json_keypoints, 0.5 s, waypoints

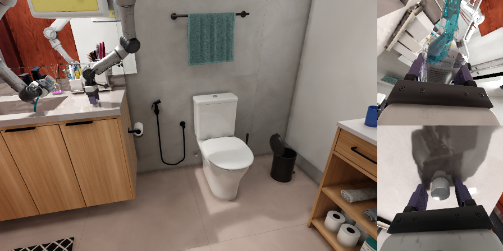R 200 54 954, 0 0 -100, -100 8 0, 60. L 289 348 1054, 98 -19 3, 10 64 76, 60. Base. Camera -1209 -321 1385, 89 -16 -44, -19 -98 -3
{"right": {"points": [200.5, 53.6, 1074.0, 240.3, 50.7, 953.9, 160.5, 56.9, 954.0]}, "left": {"points": [171.6, 370.8, 1050.2, 293.2, 373.6, 1084.9, 285.3, 321.9, 1024.0]}, "base": [0.0, 0.0, 0.000]}

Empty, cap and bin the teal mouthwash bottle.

{"right": {"points": [200.2, 54.0, 1069.3, 240.0, 51.1, 949.3, 160.3, 57.3, 949.3]}, "left": {"points": [173.0, 375.1, 1054.3, 294.5, 377.0, 1084.3, 287.0, 327.6, 1033.7]}}
